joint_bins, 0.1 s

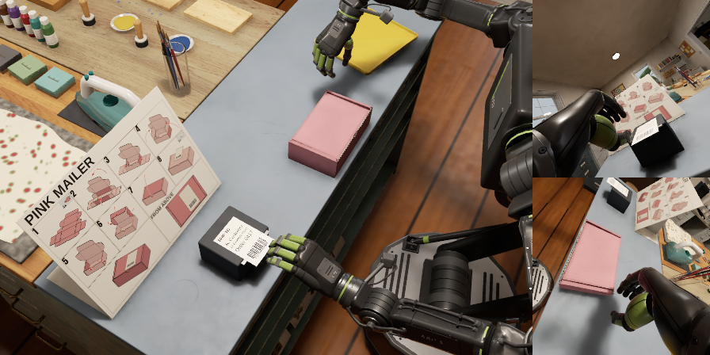R joints 63 43 -45 103 78 -92 -6, 475 -178 994, -11 -15 -98, 55 81 -19, 35, tips 15 22 124, 21 71 125, 4 72 125, -13 72 122, -27 75 109. L joints 120 103 -145 111 68 25 6, 470 404 994, 80 -25 -54, -52 14 -84, 25, tips 15 -27 124, 21 -67 125, 4 -67 125, -12 -67 122, -27 -70 109. Torso joints 409. Base. Camera 341 941 1955, 18 -59 -79, -96 -28 -1

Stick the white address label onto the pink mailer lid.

128 128 128 128 128 128 128 93 128 128 128 128 128 128 128 128 128 128 128 128 128 128 128 112 118 131 125 139 148 120 66 128 128 128 128 128 128 128 128 128 128 128 128 128 128 128 128 128 128 128
